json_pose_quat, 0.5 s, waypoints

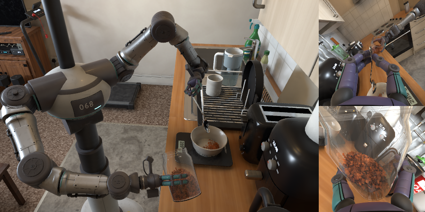R 477 91 152, 47 88 -4, 62 -30 72, 80, tips 0 -47 96, 8 44 97, -8 43 97. L 312 290 272, 58 -81 -8, -68 -44 -59, 0, tips 0 5 95, 8 -5 96, -8 -3 97. Camera 761 -213 698, -63 51 -59, 63 78 0
{"right": {"position": [0.477, 0.091, 0.152], "rotation": [0.094, -0.421, -0.584, -0.687], "gripper": 0.080, "thumb": [0.000, -0.047, 0.096], "index": [0.008, 0.044, 0.097], "middle": [-0.008, 0.043, 0.097]}, "left": {"position": [0.312, 0.290, 0.272], "rotation": [0.107, 0.520, -0.520, 0.669], "gripper": 0.000, "thumb": [0.000, 0.005, 0.095], "index": [0.008, -0.005, 0.096], "middle": [-0.008, -0.003, 0.097]}}

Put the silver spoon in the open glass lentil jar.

{"right": {"position": [0.466, 0.094, 0.110], "rotation": [0.211, -0.594, -0.447, -0.635], "gripper": 0.065, "thumb": [0.000, -0.006, 0.096], "index": [0.008, 0.011, 0.097], "middle": [-0.008, 0.010, 0.096]}, "left": {"position": [0.331, 0.234, 0.293], "rotation": [0.146, 0.489, -0.550, 0.661], "thumb": [0.000, -0.010, 0.087], "index": [0.008, 0.011, 0.086], "middle": [-0.008, 0.009, 0.091]}}
